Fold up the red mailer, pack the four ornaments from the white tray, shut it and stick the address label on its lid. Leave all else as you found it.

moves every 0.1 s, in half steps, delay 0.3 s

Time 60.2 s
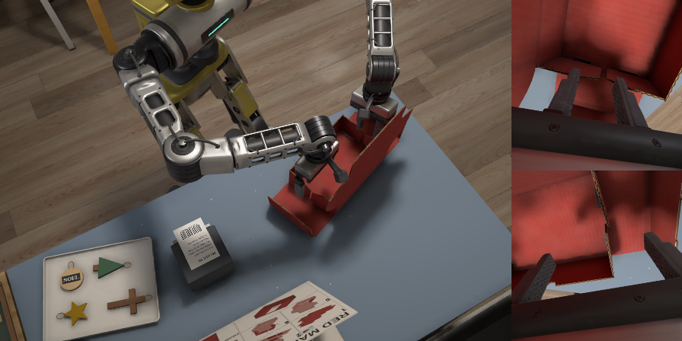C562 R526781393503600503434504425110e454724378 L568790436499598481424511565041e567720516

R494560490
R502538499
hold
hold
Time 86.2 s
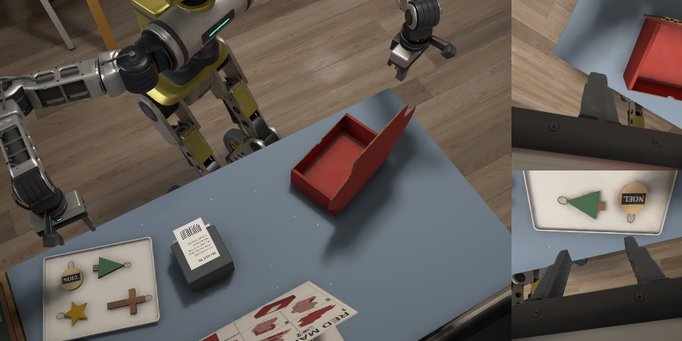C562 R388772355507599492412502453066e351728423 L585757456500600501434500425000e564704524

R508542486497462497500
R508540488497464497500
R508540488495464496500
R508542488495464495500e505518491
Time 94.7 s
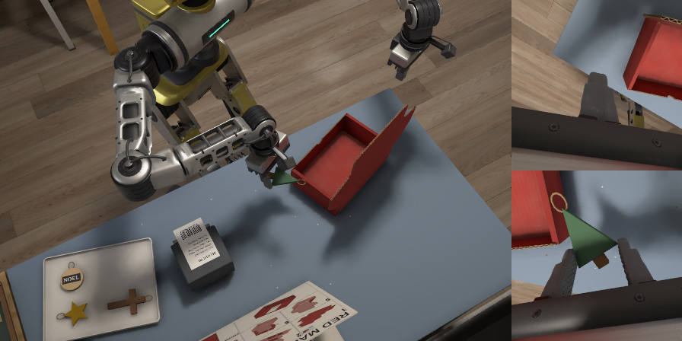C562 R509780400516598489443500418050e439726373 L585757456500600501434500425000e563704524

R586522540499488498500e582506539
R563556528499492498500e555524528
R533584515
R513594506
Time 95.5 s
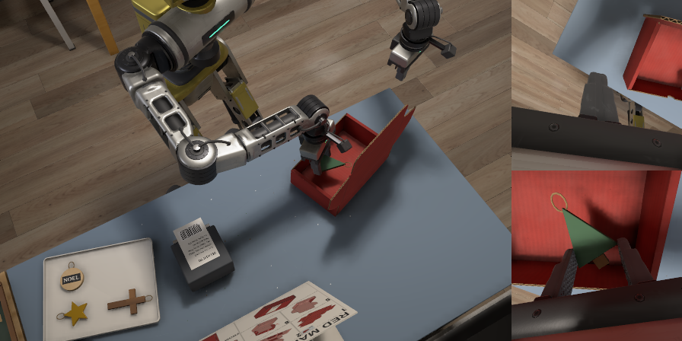C562 R536796412518598491455500411050e463735383 L585757456500600501434500425000e563705524

R500514500500500500511
R498506499
hold
R500500500
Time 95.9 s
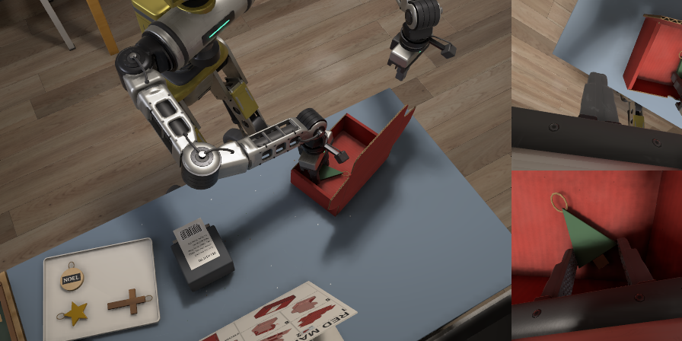C562 R536805412519598491455500411050e463739383 L585757456500600501434500425000e563705524

hold
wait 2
R498472501
R493440502
R489412501e492452492
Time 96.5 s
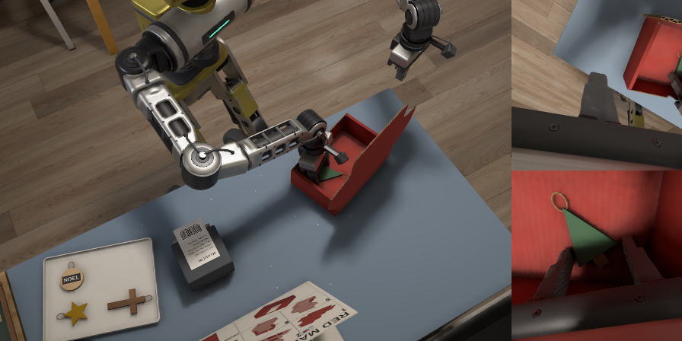C562 R536805412519598491455500411061e463739383 L585757456500600501434500425000e563705524

R482400499e484446489
R458410486e462454479
R433432471e432462467
R414464458
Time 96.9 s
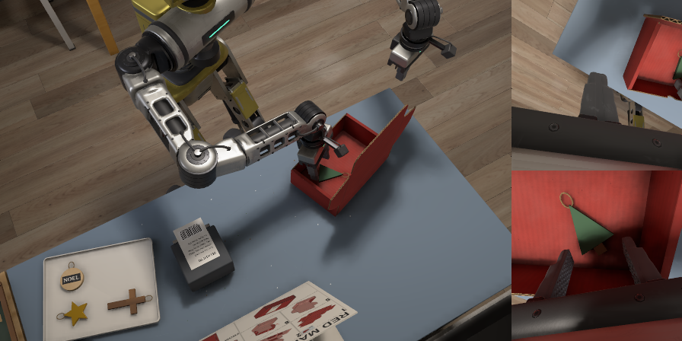C562 R535794412519598491455500411061e462734382 L585757456500600501434500425000e563705524

R404488449
R399504445
R399508445
R399508445
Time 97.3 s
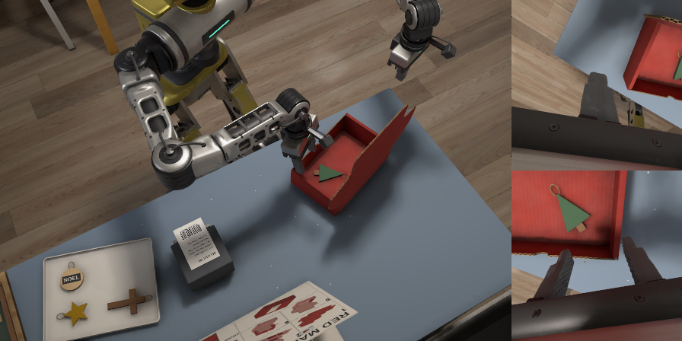C562 R522779407519598491455500411061e449726376 L585757456500600501434500425000e563705524

R399506445
R399504445
R401506446499498502500
R401506446
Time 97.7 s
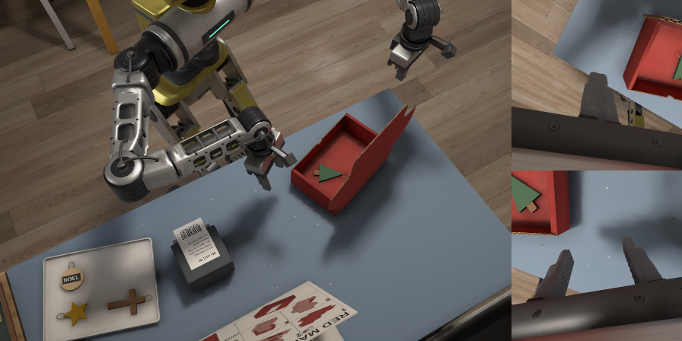C562 R498780394519598491455500411061e418728371 L585757456500600501434500425000e563705524

R401506446501500502511
R401504446
R401504446500500500500
R401504446
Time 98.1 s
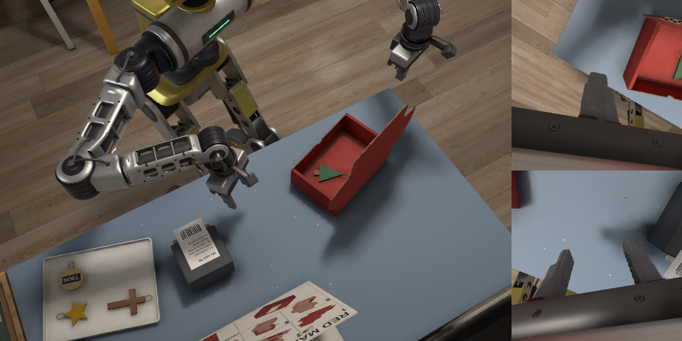C562 R479781384519598491456500410061e398730375 L585757456500600501434500425000e563705524

R401506446
R401504444e433512562 Le499500502
R401504444
R401504446
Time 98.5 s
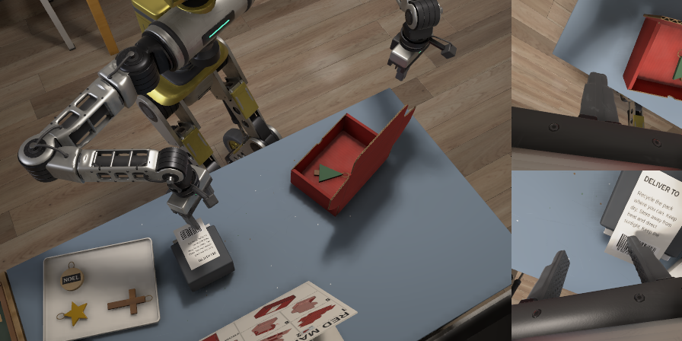C562 R458782372519598491456501410072e376732387 L585757456500600501434500425000e563705524

R400506448
R401504446
R401504446e478506535
R399504445e484508527
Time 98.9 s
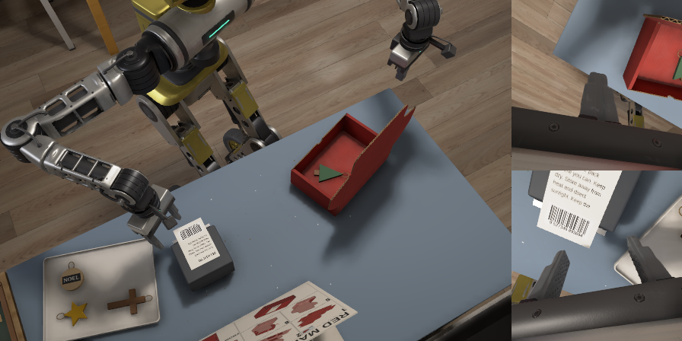C562 R436783360519598491456501410072e363734400 L585757456500600501434500425000e563705524

R401506446499498502500e488508522
R401504446e495506509
R401504446
R401504446
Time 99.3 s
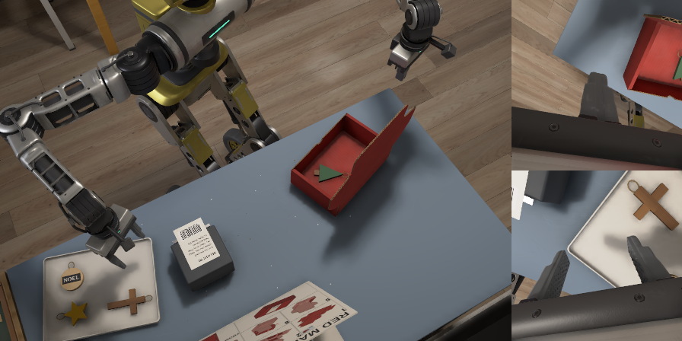C562 R415784349519598492456501410072e358735408 L585757456500600501434500425000e563705524

R401504444
R407504445
R412504451
R428504459498500501500
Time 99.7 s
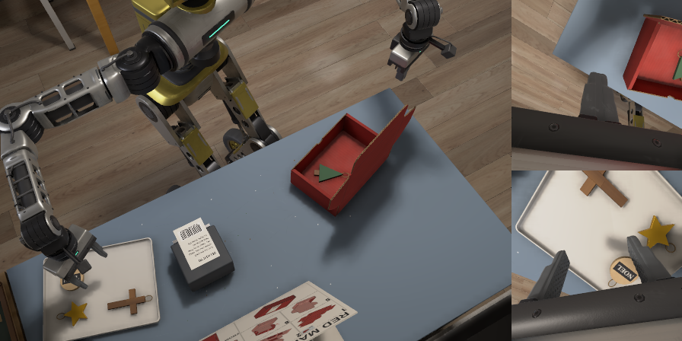C562 R391785336519598492457501410072e358735408 L585757456500600501434500425000e563705524

R446504469
R471502484
hold
hold
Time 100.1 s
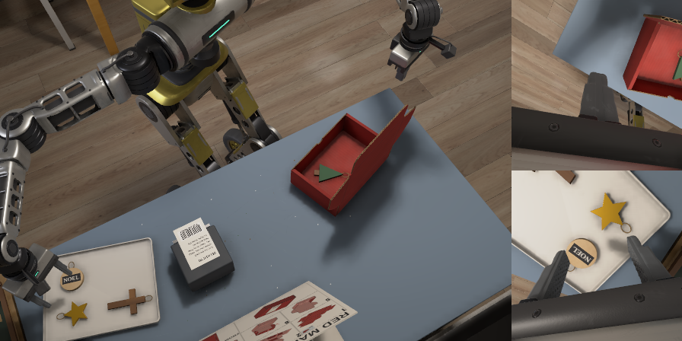C562 R375785327519598492457501410072e361734404 L585757456500600501434500425000e563705524

R501500498
hold
hold
R512516493500500500487
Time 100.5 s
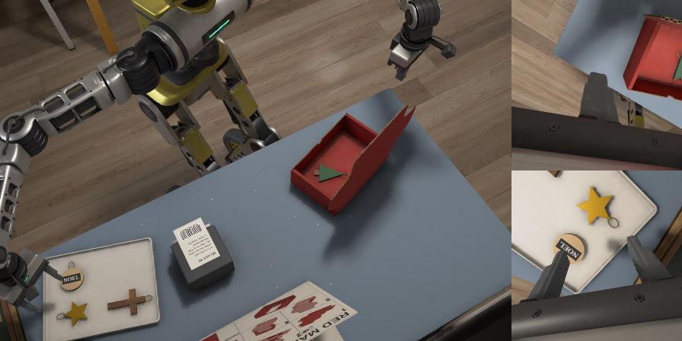C562 R371786325519598491457500410072e362734402 L585757456500600501434500425000e563705524

R522534487
R530546481
R530552481
R525554486
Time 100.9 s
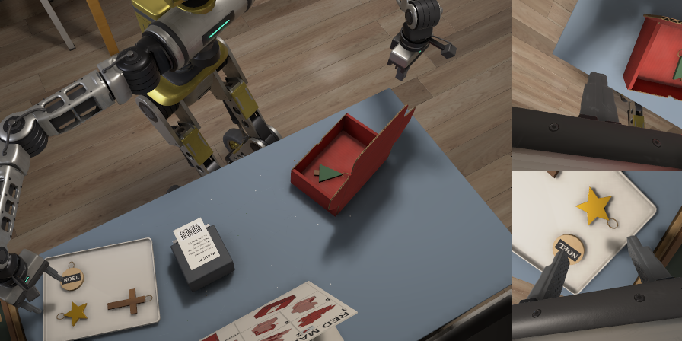C562 R372787324518598491457500410070e362734401 L585757456500600501434500425000e563705524

R517552492
R509542496
R503530497
R501518498
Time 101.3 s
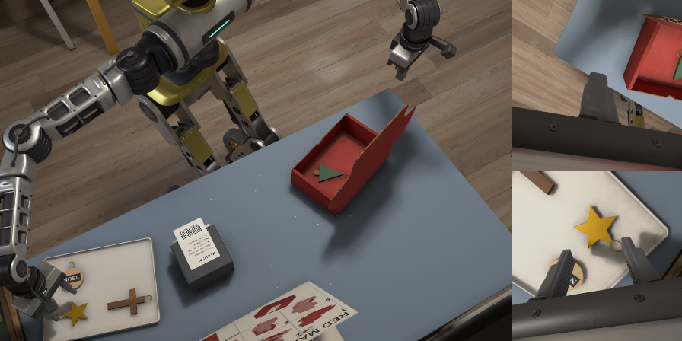C562 R378798321518598491457500410059e366734397 L585757456500600501434500425000e563705524

R500510500
hold
hold
R500500500500500500460
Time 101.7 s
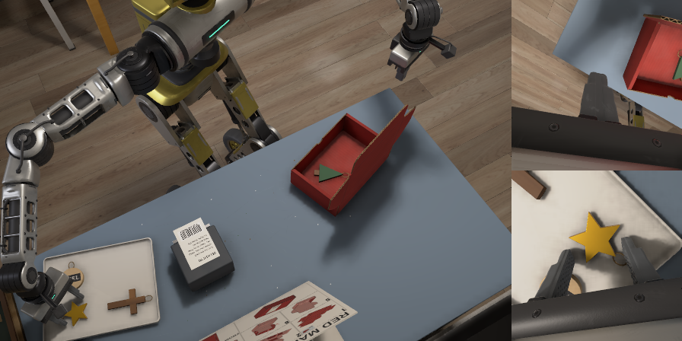C562 R379805320519598491457500410059e367734395 L585757456500600501434500425000e563705524

R500500500500500500460
R500500500500500500460
R500500500500500500490
R500500500500500500490
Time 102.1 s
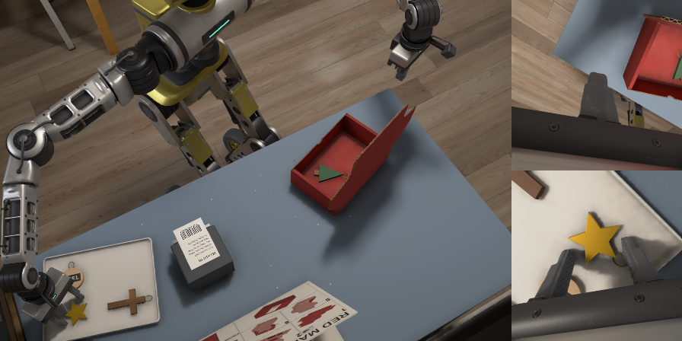C562 R379805320518598491457500410037e367734395 L585757456500600501434500425000e563705524

R500500500500500500490
hold
hold
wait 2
R502476501
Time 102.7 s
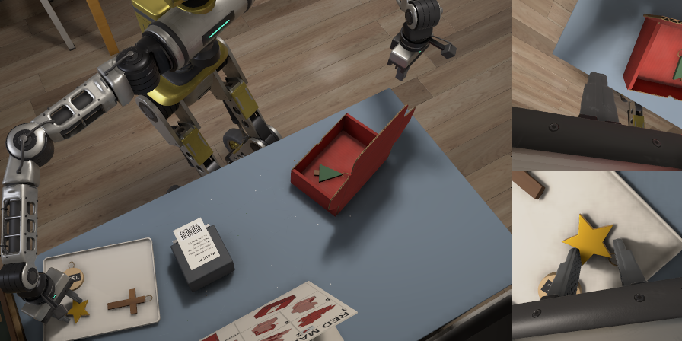C562 R379805320518598491457500410041e367734395 L585757456500600501434500425000e563705524

R507450504e489502511
R523430513500502500490e482502520
R548422522500504500490e482504522
R574440533500506500490
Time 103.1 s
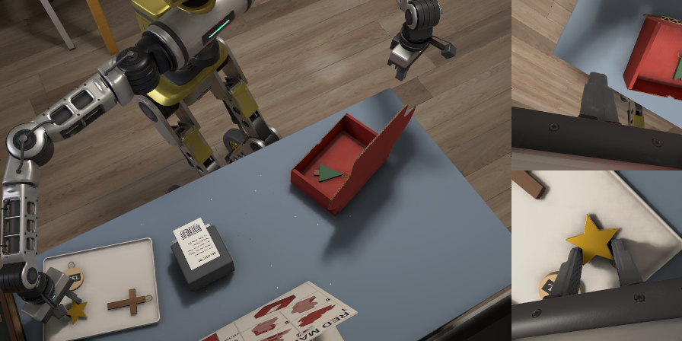C562 R379804320518598491457500410035e367734396 L585757456500600501434500425000e563705524

R593468540500506500500
R601488547502506499500
R605494548502506499500
R605494548501506498500
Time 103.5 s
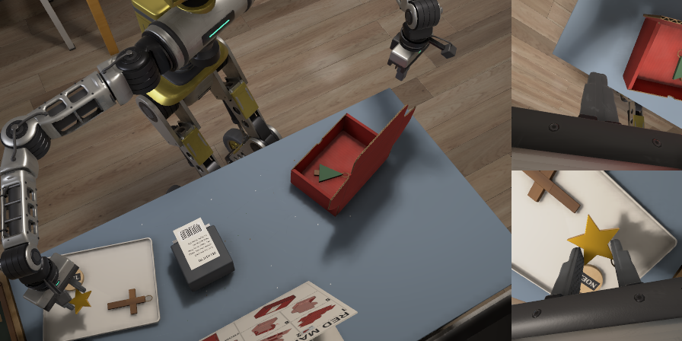C562 R389789325518598490454499411034e363735400 L585757456500600501434500425000e563705524

R605494548501506498500
R603494547502506499500
R603496547502506501500e524500471
R605494548500506500500e530502465
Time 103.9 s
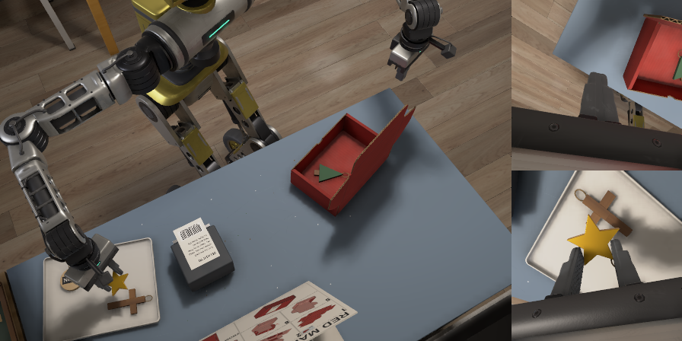C562 R413786336518598489449499414034e363734401 L585757456500600501434500425000e563705524

R604494545501506498500
R603494547501506498500
R603494547500506500500
R603494547500506500500
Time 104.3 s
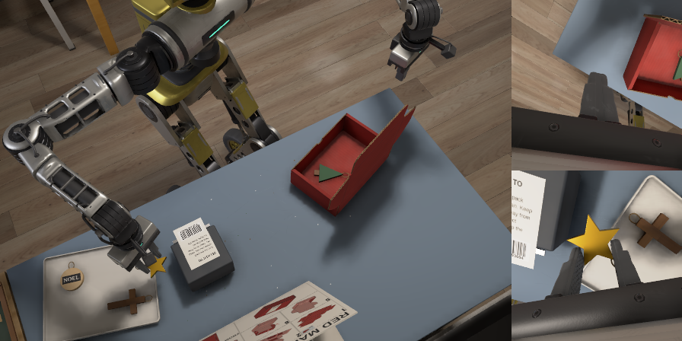C562 R433785344517598488446499416034e367733396 L585757456500600501434500425000e563705524

R604492545501506498500
R603492547501506498500
R601494547500506500500e587488456
R601494547500508500500e592484459
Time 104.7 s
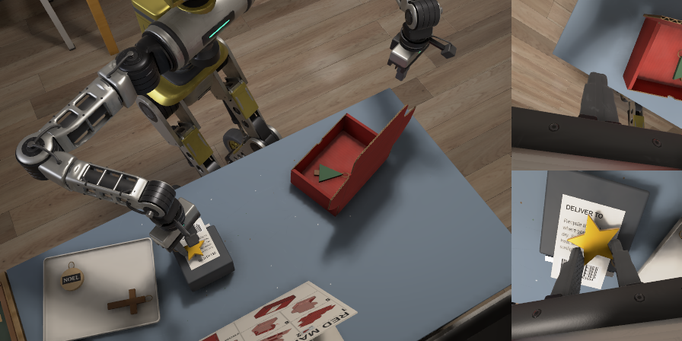C562 R455784354516598488442499418034e378732385 L585757456500600501434500425000e563705524

R604494545501508498500e599484465
R603494547501506498500
R603492547500506500500
R600494550500506500500
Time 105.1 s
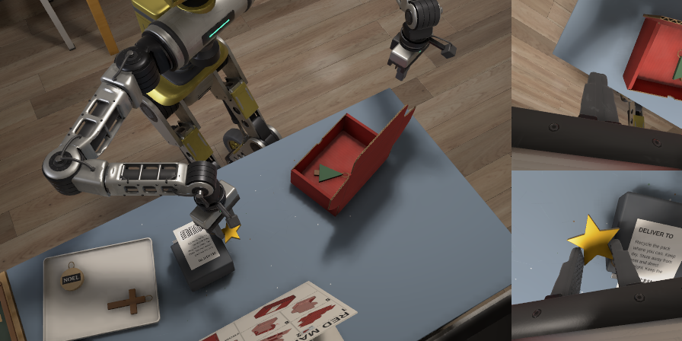C562 R480783366516598487438499422034e402729374 L585757456500600501434500425000e563705524

R600494552500504500500
R598494558501502498500e604486506
R595496562
R595496563
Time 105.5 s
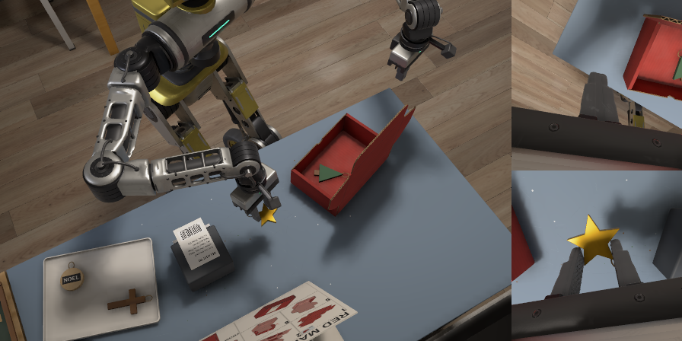C562 R502781376515598486434499425034e426727371 L585757456500600501434500425000e563705524

R595496563
R593500563
R589510560
R578540547e580516543
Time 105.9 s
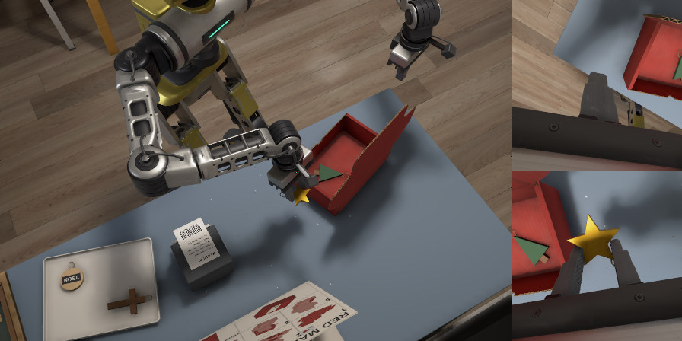C562 R523780389515598486434500425034e448726376 L585757456500600501434500425000e563705524

R563570528e561532535
R538588506e535542522 Le502504501
R518588495
R505574489
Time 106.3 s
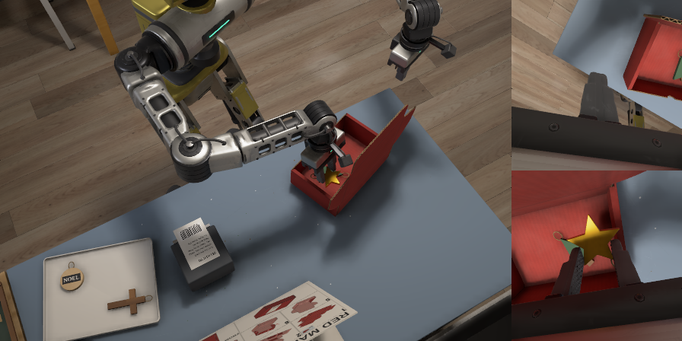C562 R539784400515598486434500425034e463727383 L585757456500600501434500425000e563705524

R503552490
R502530494500500500500
R501514498500500500518
R500504500
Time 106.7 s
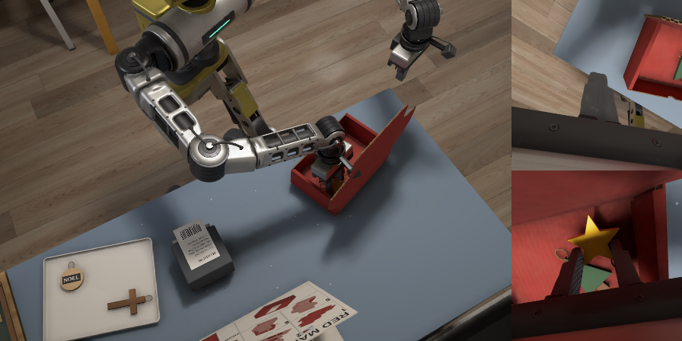C562 R544801400515598486434500425034e468736386 L585757456500600501434500425000e563705524

hold
hold
hold
hold
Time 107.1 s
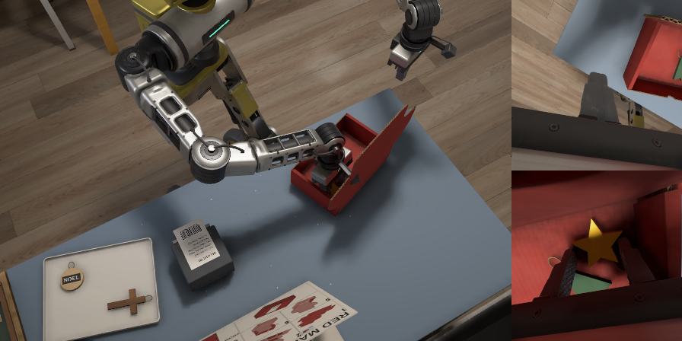C562 R545805400516598486434500425052e468738387 L585757456500600501434500425000e563705524

R498472501
R495440503
R491412504e491452489
R482402503e486442490
R457408497e463450477 Le500500500
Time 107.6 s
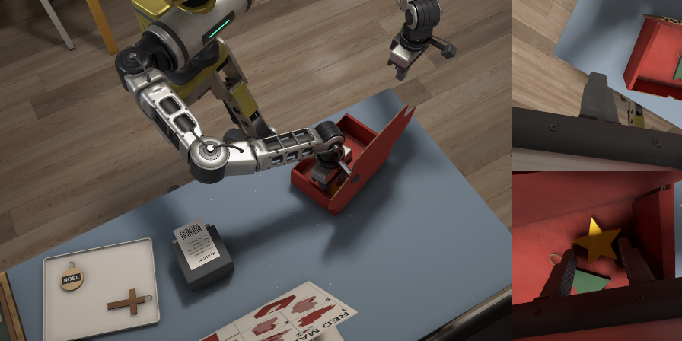C562 R544799400516598486434500425052e467736386 L585757456500600501434500425000e563705524

R430430485e439464465
R408462473
R395492467
R391504466
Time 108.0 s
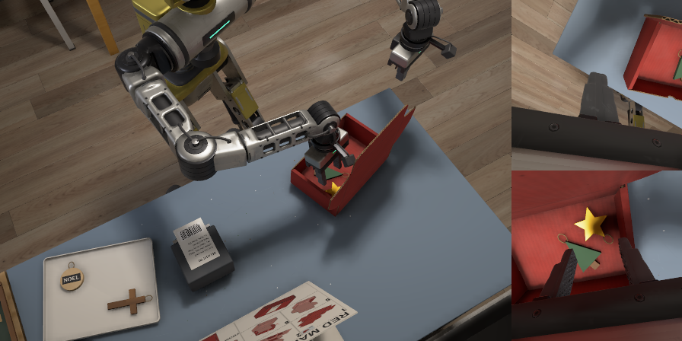C562 R538782400516598486434500425052e463727383 L585757456500600501434500425000e563706524

R389506465
R391508466499498502500
R392508464
R392506464e378502498
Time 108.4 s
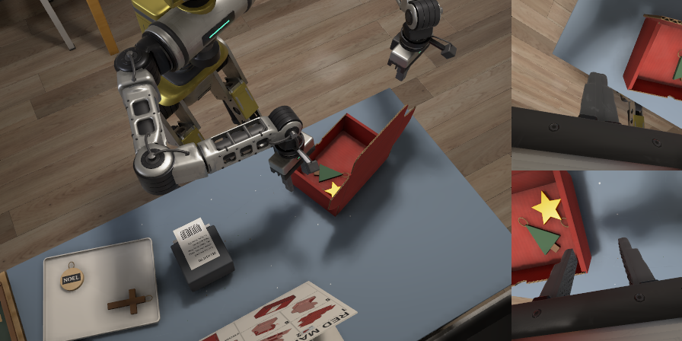C562 R513780392516598486434501425052e437726372 L585757456500600501434500425000e563705524

R391506466
R391506466501498502500
R391506466501498502520
R391506466
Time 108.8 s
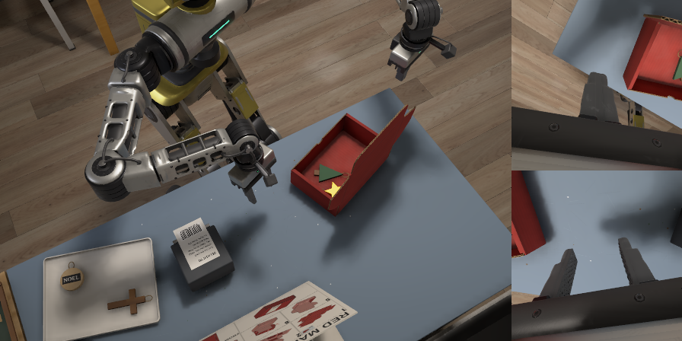C562 R493780386516598486434500425052e418727371 L585757456500600501434500425000e563705524

R391506466500498500500
R392504464
R394504464
R393506466
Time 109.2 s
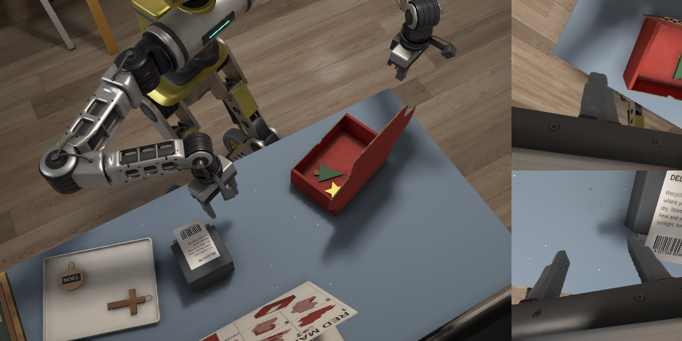C562 R466782377516598487436500423072e385731381 L585757456500600501434500425000e563705524

R393506466499498502500
R392504464
R394504464e445516580
R393504466e456516575
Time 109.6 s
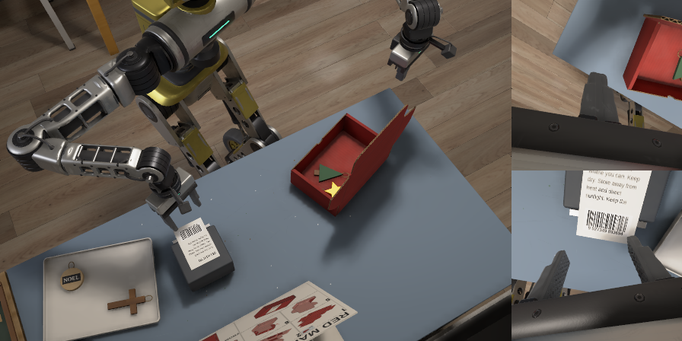C562 R446783371516598487436501423072e369733393 L585757456500600501434500425000e563705524

R393504466499498502500e464512569
R391504466e473508561
R392504464500498500500e479512554
R392504464e486510542
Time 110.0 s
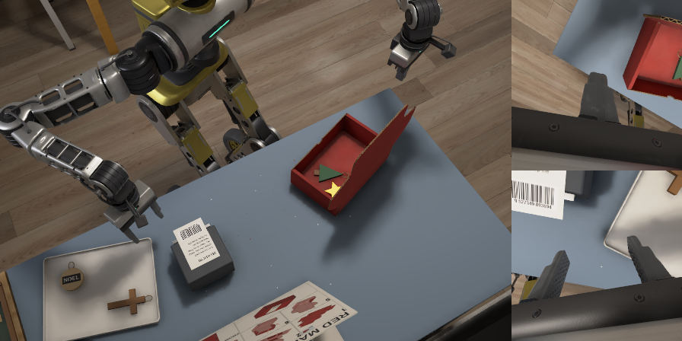C562 R423783364516598487437500423072e357736411 L585757456500600501434500425000e563705524

R393506466
R393504466499498502500
R394504464
R397504465e499502504
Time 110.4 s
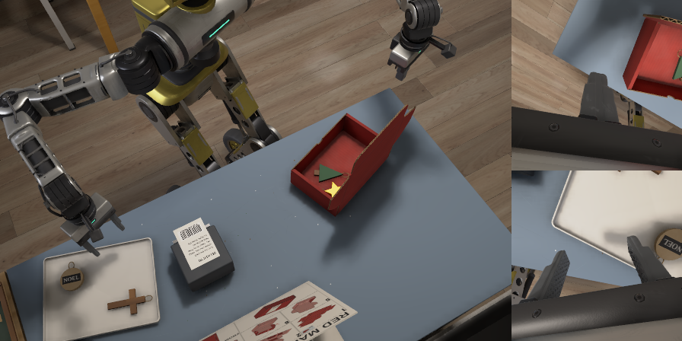C562 R400784356517598488438501422072e352739422 L585757456500600501434500425000e563705524

R405504470e501504496
R422502474e502500492
R441502480498498501500e503500490
R468502489
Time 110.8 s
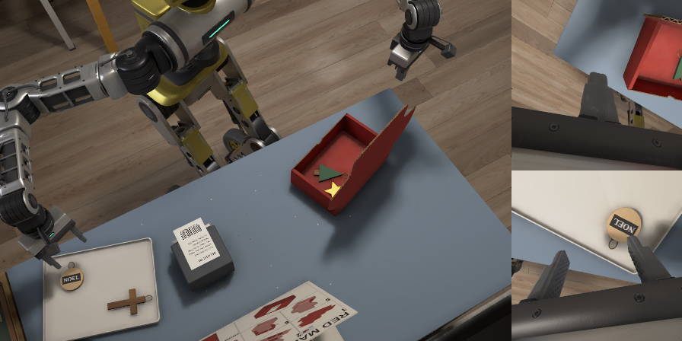C562 R375785348517598488439501421072e351739425 L585757456500600501434500425000e563705524

hold
hold
hold
R511514491500498500500
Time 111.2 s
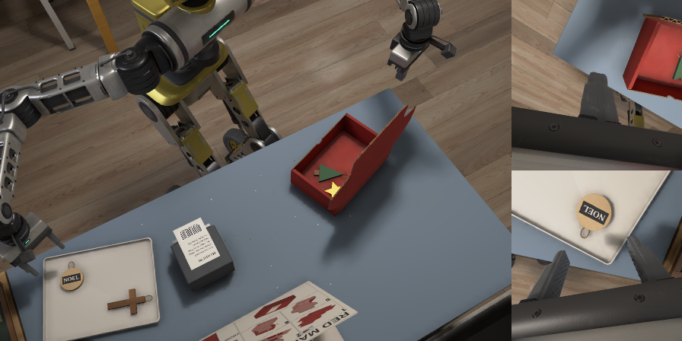C562 R367786346517598487439500420072e351739424 L585757456500600501434500425000e563705524

R521532483
R531546477500496500500
R531552477500494500500
R526554482500494500500
